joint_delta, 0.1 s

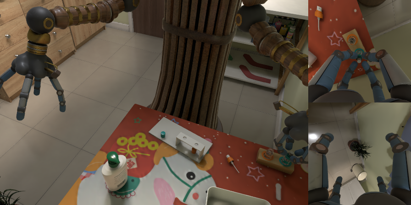R joints 2 4 3 99 0 -73 45, 707 -299 200, 50 -5 -87, 54 -76 35, 195, tips 0 -110 179, 110 0 179, 0 109 179, -110 0 179. L joints 11 -5 34 97 2 -94 -19, 370 554 87, -1 0 -100, -90 -43 1, 25, tips 0 22 178, 22 0 178, 0 -23 178, -22 0 178. Torso joints 597. Base. Camera 1004 375 762, -63 -36 -69, -50 87 0

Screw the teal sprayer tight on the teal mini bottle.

R500500500500500501500500i501500501m500500500r499500501 L503497496498502508551494t500498501i498500501m500503501r502500501 B500500500
